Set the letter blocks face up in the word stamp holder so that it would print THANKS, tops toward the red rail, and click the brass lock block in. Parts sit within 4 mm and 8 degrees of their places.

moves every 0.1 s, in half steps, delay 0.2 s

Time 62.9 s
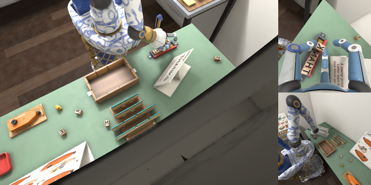C566 R530669395564569535554492416033t500469646i530517647m493505647e477549397

hold
R501506498
R500514496
R500520496
R501522498499500502500
R500522500
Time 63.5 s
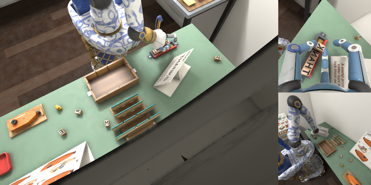C566 R530670395564569535554492416033t500469646i530517647m493505647e478550395

R500520500
R498514499
R496510498
R496506498
R496504498
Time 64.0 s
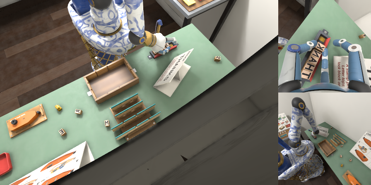C566 R530676395563569535554492416033t500469646i530517647m493505647e482554391

Rt500502500m499498499
Rm497498500
Rt500504501m496496500
Rt500507500m495494500
Rt500492501m490501500
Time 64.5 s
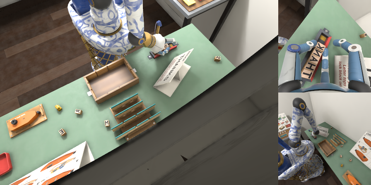C566 R530677394563569534554492416034t500468647i530517647m494506646e482554390

Rt500481499
Rm491502499
Rt500485498m491503500
Rt500498500m489506502
Rt500503500m485509505
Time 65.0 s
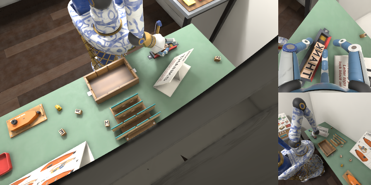C566 R530677394563569535554492416044t500456648i530517647m491506644e482554390

Rm485510506
Rt500503500m487509506
Rm490507505
Rm491504505
Rm493501504
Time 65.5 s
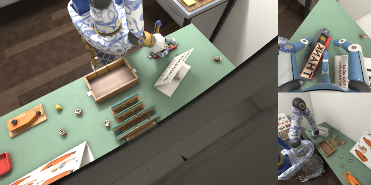C566 R530676394563569534554492416049t500453647i530517647m488511643e482554390

Rm494498504
Rm494496504
R502502501m493495504
R502494501m490496504
R506484502m486498505
R516472498501504503500m484503505
R529462493504510506500m488508503
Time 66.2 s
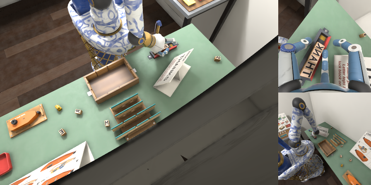C566 R530676394563569534554492416047t500453647i530517647m488507645e481554391

R548458490507522514500m501506500
R564458486513534521500t500499500m508501498
R579462483517548527500m510497497
R586466480521556528500
R585472479523562527500
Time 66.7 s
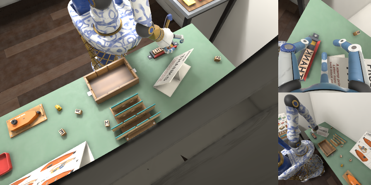C566 R539667392561574529542501409055t500453647i530517647m478512649e478548401

R580478479524566525500
R575484481525570523500
R568490483526570522500
R563496483528570522500
R560500482527570524500
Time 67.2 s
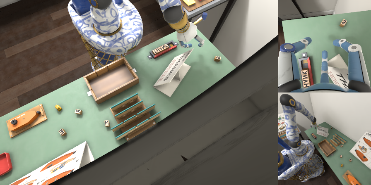C566 R558661387553583516492524403051t500452647i530517647m485509647e483548408

R557504483524570525500
R555508482522570526500e578544546
R556512480520568530500
R556518480517566531500
R552524479514564534500
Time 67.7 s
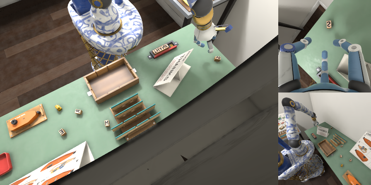C566 R574661382540591507432534435051t500452647i530517647m485509647e499555417

R548526479511560535500
R539528484508550532500
R530526486506538526500
R517520490504524517500
R509518493502514510500
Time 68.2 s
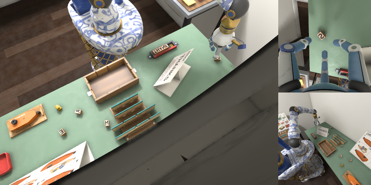C566 R587668377510599504401510491051t500452647i530517647m485509647e520577421

R504512500
R503508499
R500502500500500500500
hold
R500500500
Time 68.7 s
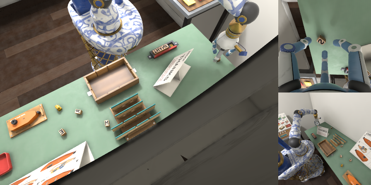C566 R590672375501600505400501503051t500452647i530517647m485509647e525587418

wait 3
R499506497
R497514497
R497520497
R497524497500502500500
R498524499
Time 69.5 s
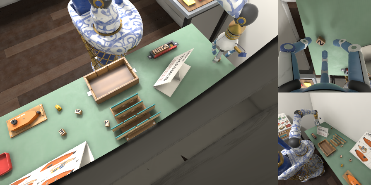C566 R590673375501600505400501503051t500452647i530517647m485509647e526587417

R500520500
R500512500
hold
R500502500
hold
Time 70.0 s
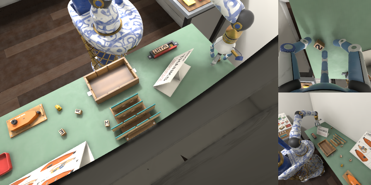C566 R589678375501600505400501504051t500452647i530517647m485509647e527590417

hold
hold
Rt500512500m508495500
Rt500518500
hold
hold
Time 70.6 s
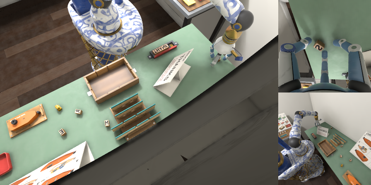C566 R589679375501600505400501504048t500455647i530517647m486508647e527590417

Rt500505499m503498499
Rt500506498m504495498
Rt500507497m505493496
Rt500508497m505491496
Rt500508497m505489495
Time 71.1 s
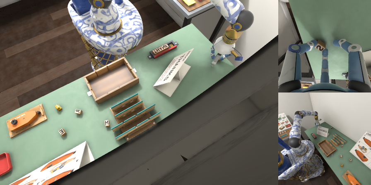C566 R589679375501600505400501504035t500468647i530517647m492506648e527590417

Rm505488494
hold
hold
R500490500
R497482501501498498500
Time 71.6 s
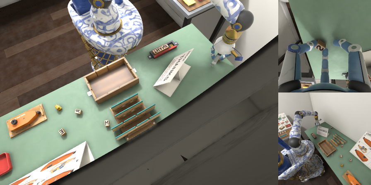C566 R589679375501600505400501504033t500469646i530517647m494505646e527590417

R492474503503492497500
R486470507507482494500
R476468512510466491500
R467472517512452488500
R457476519512440486500
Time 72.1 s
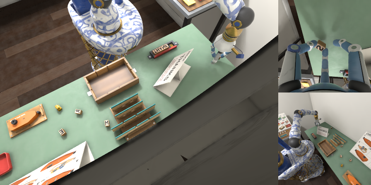C566 R588674375503600508400503498033t500469646i530517647m494505646e525585417

R450478520510434482500
R442480524505430483500
R439482527502430484500e453446498
R436484528501430483500e452450500
R435486525496432483500
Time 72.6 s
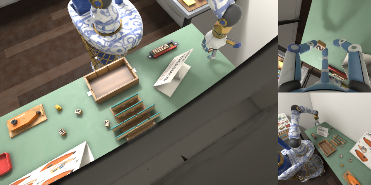C566 R577668381510598519416519448033t500469646i530517647m494505646e514570414

R435486525493432486500
R435488527489432489500
R435490527487432490500
R435492527484430491500
R439496527483430495500
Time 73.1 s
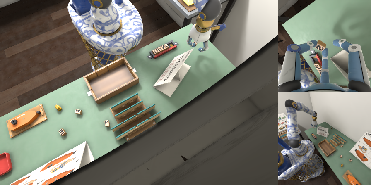C566 R560665388511597522466524409033t500469646i530517647m494505646e500557415

R443500528481430499500
R445504527480430502500
R450508527476432505500
R460512522480442507500
R472516516484456508500
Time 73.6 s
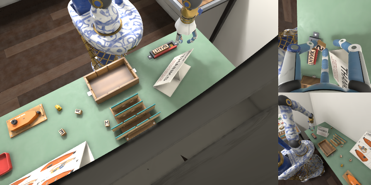C566 R544664395505599511528509404033t500469646i530517647m494505646e488548419

R484516508488472508500
R491514507491484505500
R495510502
R497506501
R500504500
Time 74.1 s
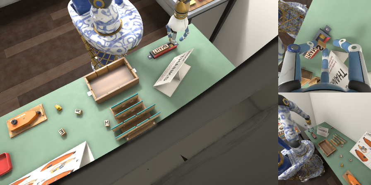C566 R537668398498600498560500420033t500469646i530517647m494505646e486547422

hold
hold
hold
R496504498
R493510495501502503500
R492516492503506503500
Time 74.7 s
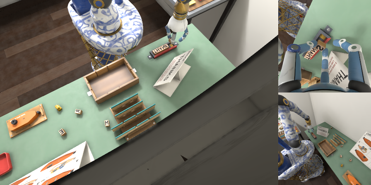C566 R537669398498600498560499420033t500469646i530517647m494505646e486547423

R494520493503506503500
R495522496503506503500
R496520498
R498518499
R498516499
